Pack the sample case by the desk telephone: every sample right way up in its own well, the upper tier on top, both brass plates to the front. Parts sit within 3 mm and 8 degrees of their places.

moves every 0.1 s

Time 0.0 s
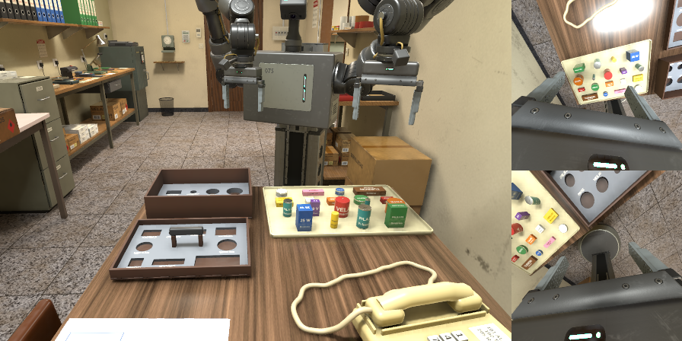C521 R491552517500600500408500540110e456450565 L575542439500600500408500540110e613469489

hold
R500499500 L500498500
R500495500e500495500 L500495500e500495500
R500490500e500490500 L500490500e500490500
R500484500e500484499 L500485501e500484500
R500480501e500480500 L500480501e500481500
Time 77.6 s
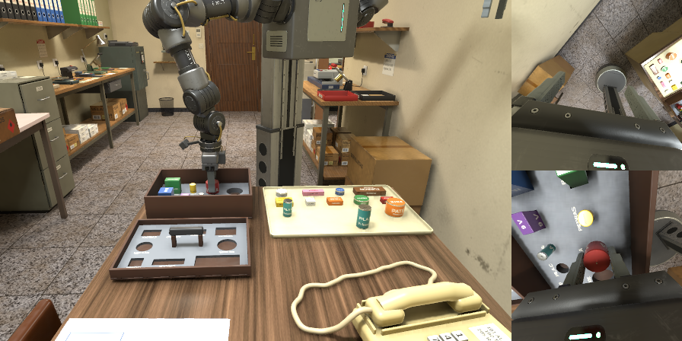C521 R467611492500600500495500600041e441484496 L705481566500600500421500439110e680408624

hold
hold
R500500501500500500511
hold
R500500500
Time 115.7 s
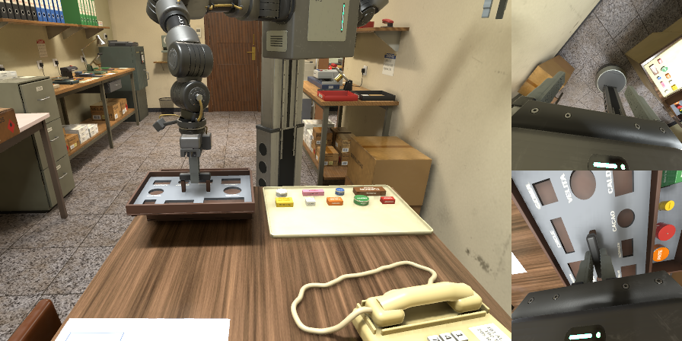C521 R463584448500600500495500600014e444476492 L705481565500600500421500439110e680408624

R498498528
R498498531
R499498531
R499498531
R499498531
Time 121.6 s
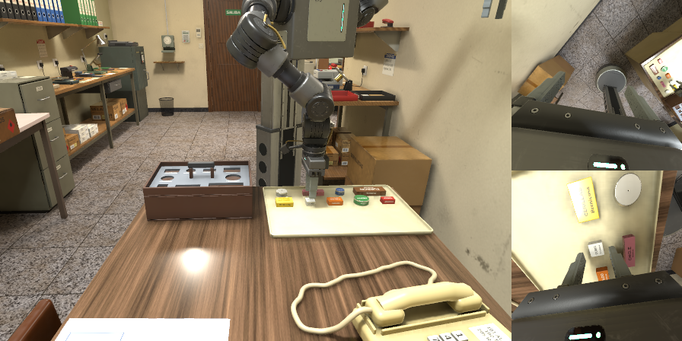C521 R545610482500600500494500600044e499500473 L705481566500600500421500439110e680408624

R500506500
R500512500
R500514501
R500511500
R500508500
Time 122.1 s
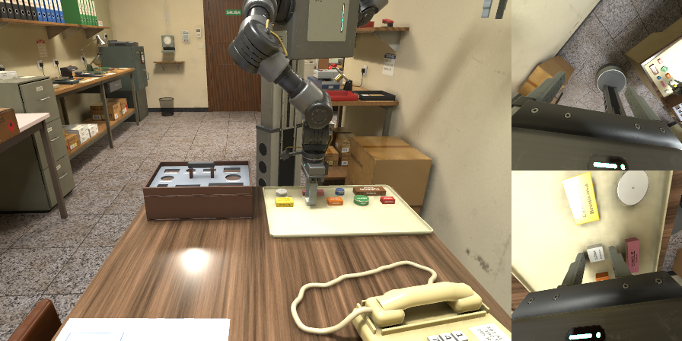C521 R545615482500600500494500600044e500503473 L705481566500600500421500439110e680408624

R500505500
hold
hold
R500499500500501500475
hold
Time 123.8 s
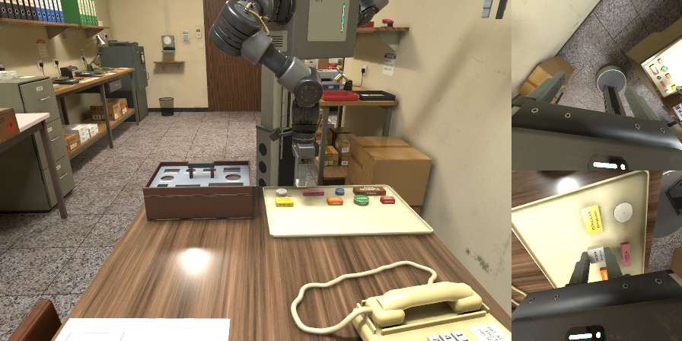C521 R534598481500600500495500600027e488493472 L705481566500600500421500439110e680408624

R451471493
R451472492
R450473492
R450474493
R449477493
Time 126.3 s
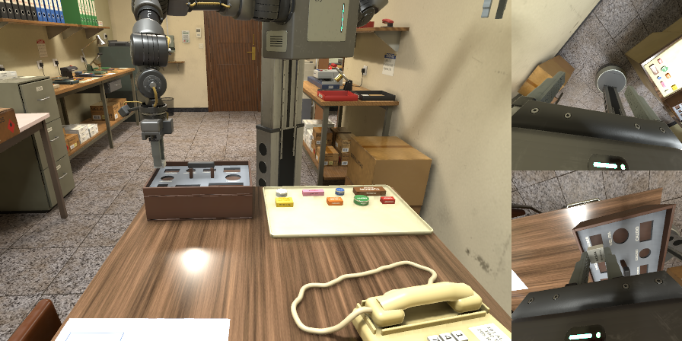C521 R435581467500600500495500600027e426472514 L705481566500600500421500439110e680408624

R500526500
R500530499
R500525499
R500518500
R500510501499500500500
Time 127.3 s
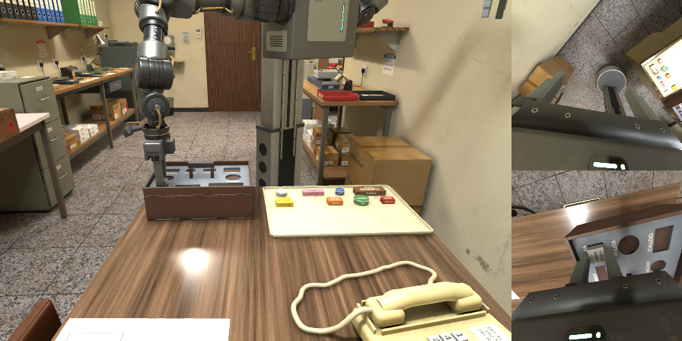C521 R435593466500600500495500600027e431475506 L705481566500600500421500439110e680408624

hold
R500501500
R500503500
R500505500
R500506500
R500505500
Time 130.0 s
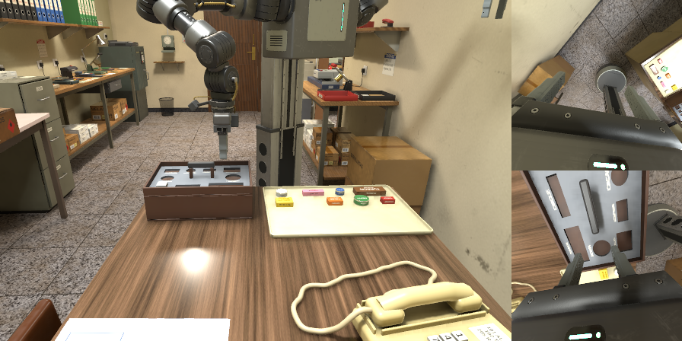C521 R481579483500600499495501600052e435474501 L705481566500600500421500439110e680408624

R552512519
R550521518
R547528516
R543535515e547528470
R539539515e548530475
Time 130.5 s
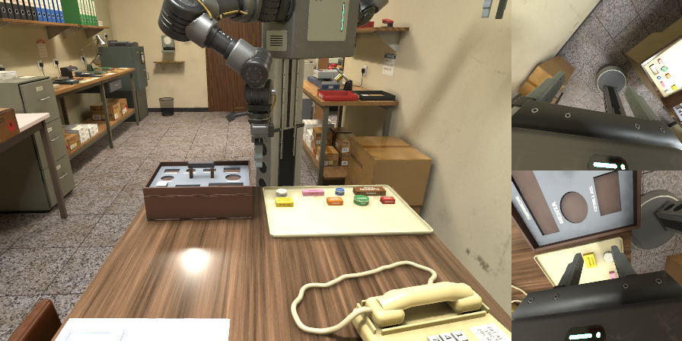C521 R506590491500600500495500600052e456486484 L705481566500600500421500439110e680408624

R536540513
R534540513
R528533510
R520523508
R512514505
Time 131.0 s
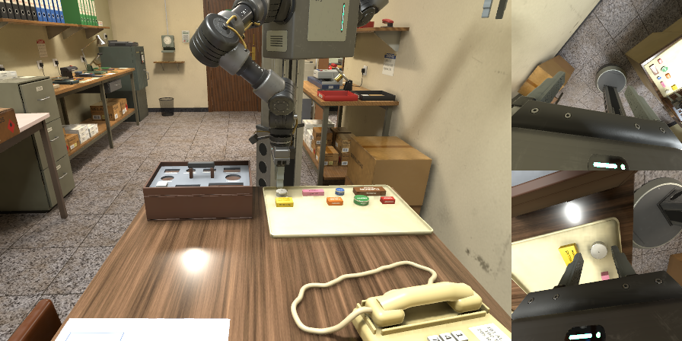C521 R522608497500600500495500600052e475501478 L705481566500600500421500439110e680408624

R506507503
R503503501
hold
hold
hold
R499506500
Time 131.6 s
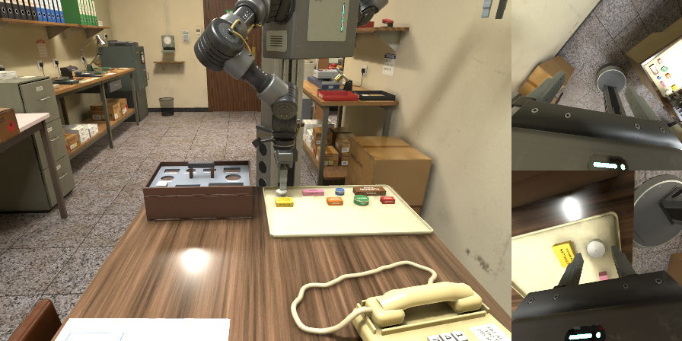C521 R523610497500600500495500600052e477502478 L705481566500600500421500439110e680408624

R499512500
R500514500
R500512499
R500508500
R500505500
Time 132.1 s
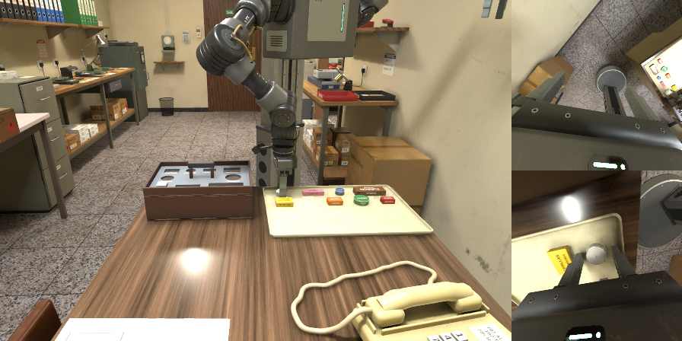C521 R523616497500600500495500600052e479506479 L705481566500600500421500439110e680408624

hold
hold
hold
R500500500500500500477
hold
hold
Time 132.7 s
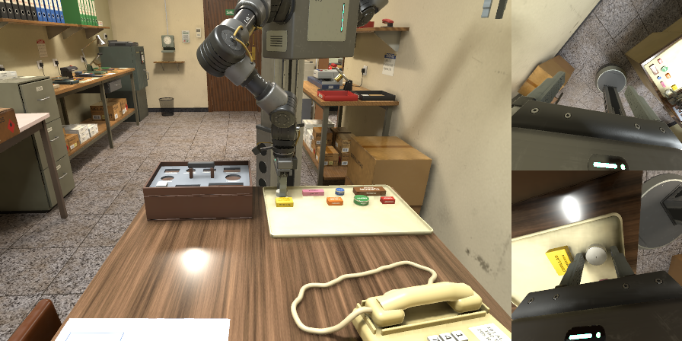C521 R523616497500600500495500600042e479506479 L705481566500600500421500439110e680408624

hold
hold
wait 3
R500489500
R499476500
R498460499
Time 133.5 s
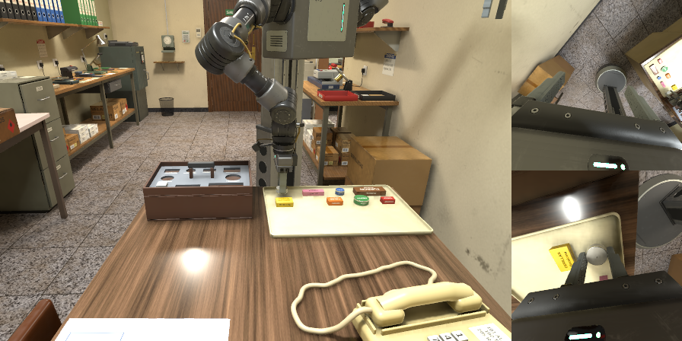C521 R523612497500600500495500600037e477503479 L705481566500600500421500439110e680408624

R496451500e488469493
R491446498
R484447497
R473453495
R462462494
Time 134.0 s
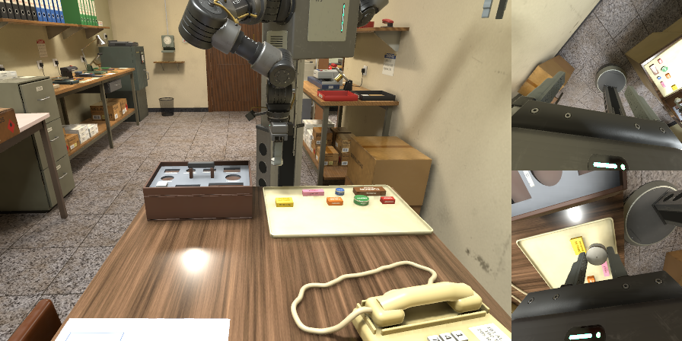C521 R519588496501600499495501600037e465487479 L705481566500600500421500439110e680408624

R451476492
R445486491
R442493490
R443496489
R444498489
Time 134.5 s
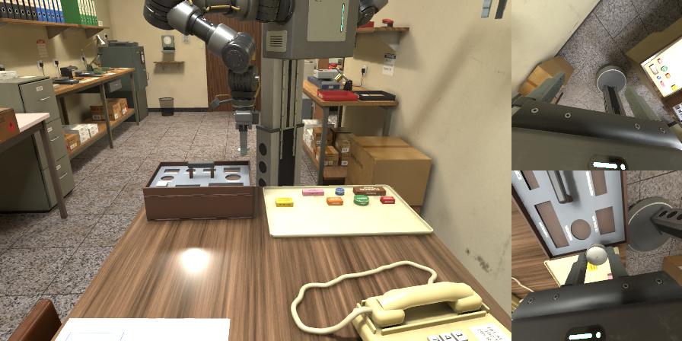C521 R493579492500600500495500600037e439476497 L705481566500600500421500439110e680408624

R444499490
R443500490
R442500490e475488536
R443500490e480491532
R444499489e484493528
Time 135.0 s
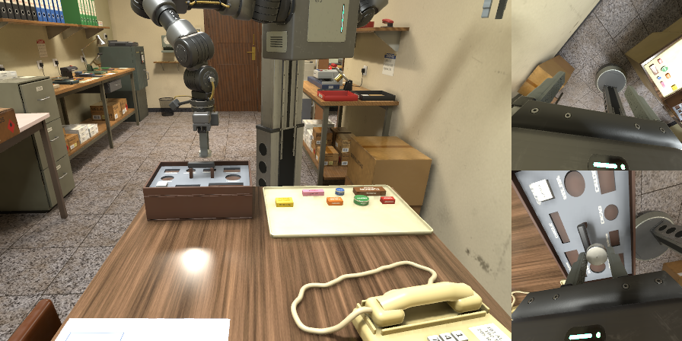C521 R461579486500600500495500600037e425469516 L705481566500600500421500439110e680408624

R444499489e488493523
R447500490
R457500493
R471499495
R483500497
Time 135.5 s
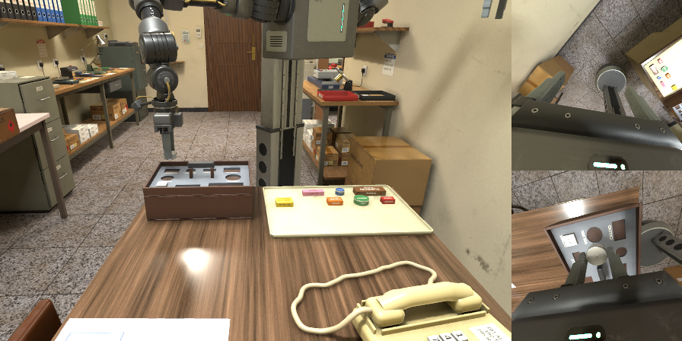C521 R438579482500600500495500600037e421466524 L705481566500600500421500439110e680408624

R491500498
hold
hold
R500499500
hold
R500500500
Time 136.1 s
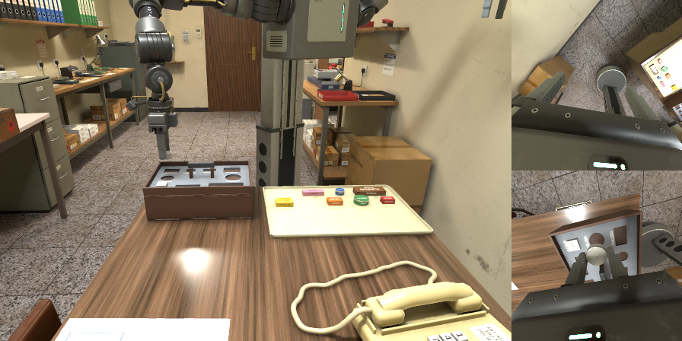C521 R435578481500600500495500600037e421466524 L705481566500600500421500439110e680408624

R500505500
R500512500
R500521500
R500529500
R500529500
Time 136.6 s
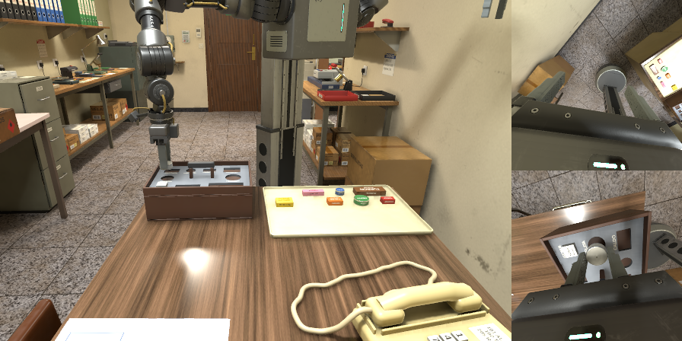C521 R435588481500600500495500600037e423469519 L705481566500600500421500439110e680408624

R499521500
R500513500
R500507500e504501492
R501504501e503499494
Re501499496
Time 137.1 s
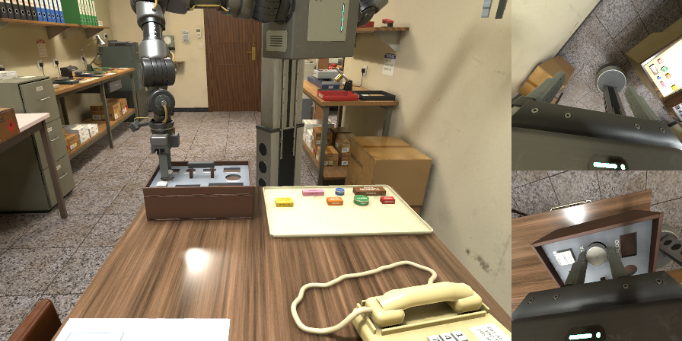C521 R435594481500600500495500600037e426471513 L705481566500600500421500439110e680408624

hold
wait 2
R500500500
R500502500
R500504500
R500505500
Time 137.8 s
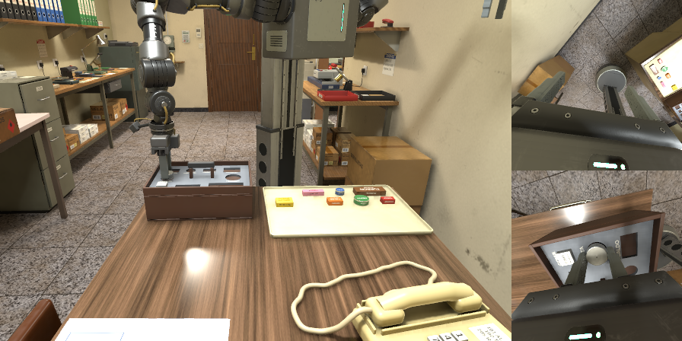C521 R435595481500600500495500600037e427471512 L705481566500600500421500439110e680408624

R499506500
hold
hold
hold
R500500501500500500511
hold
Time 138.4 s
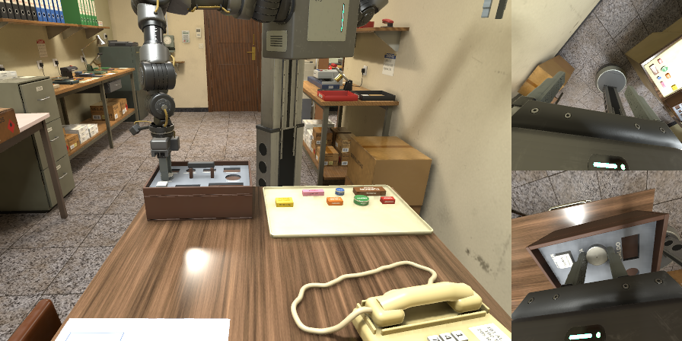C521 R435596481500600500495500600037e428472511 L705481566500600500421500439110e680408624

hold
hold
hold
hold
R501494500
R501484500
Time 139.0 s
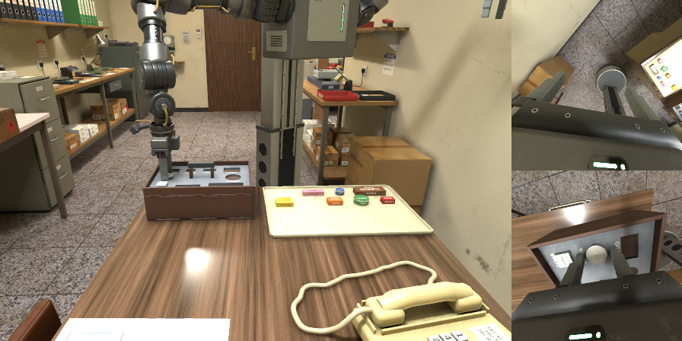C521 R435595481500600500495500600048e427471512 L705481566500600500421500439110e680408624

R507472500
R519463500
R534462501500500500496
R547472501
R556485501
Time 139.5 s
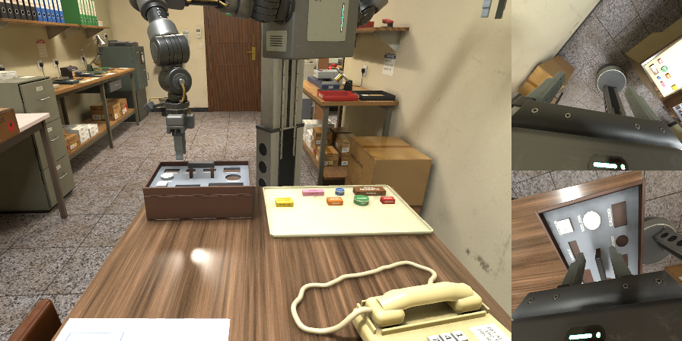C521 R449579482500600499495501600044e423466518 L705481566500600500421500439110e680408624

R560496500
R560502500
R559506501
R558509502
R558512502
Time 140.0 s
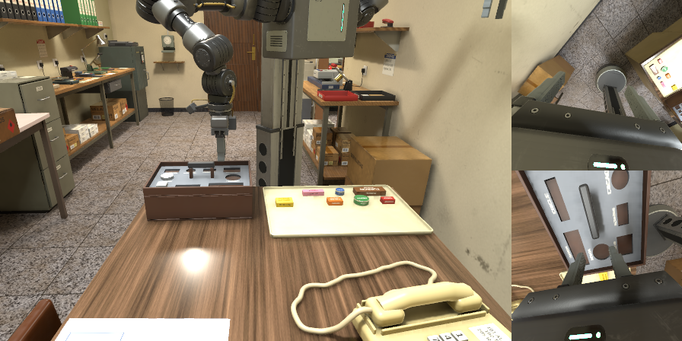C521 R477580482500600500495500600044e433473503 L705481566500600500421500439110e680408624

R559515502
R557518501
R556519501
R555520501e550522467
R556519502e553522470
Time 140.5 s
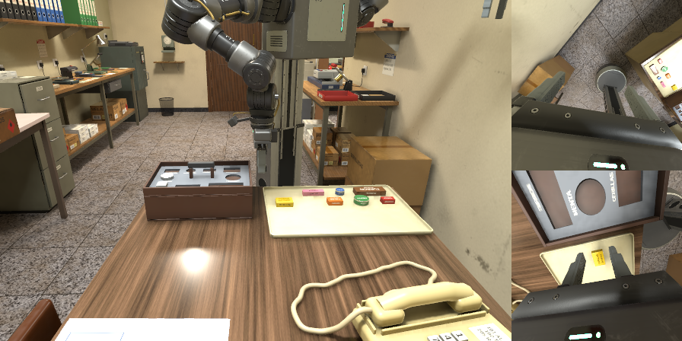C521 R509591482500600500495500600044e455486485 L705481566500600500421500439110e680408624

R556519501
R556519502
R556519501
R556520501
R556520501500499500500
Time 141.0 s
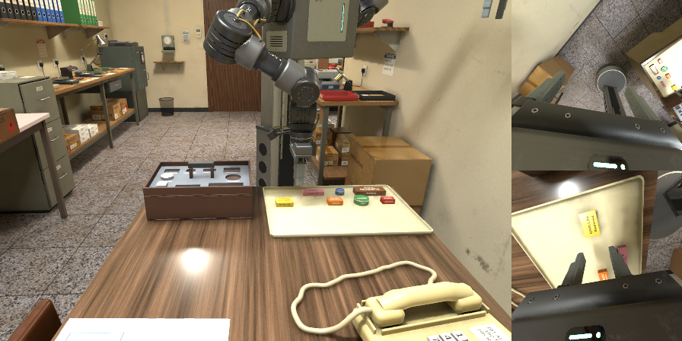C521 R538601483500600500495500600044e484498475 L705481566500600500421500439110e680408624

R556519502
R555518502
R549517502
R537513501
R524508500
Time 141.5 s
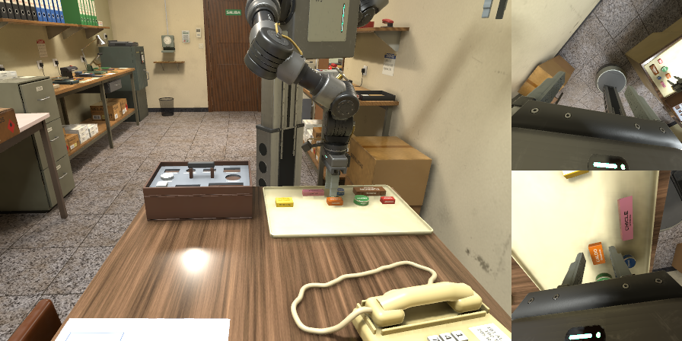C521 R562609483500600500494500600044e509507475 L706481566500600500421500439110e680408624

R514504500
R506502500
hold
hold
hold
R500506500
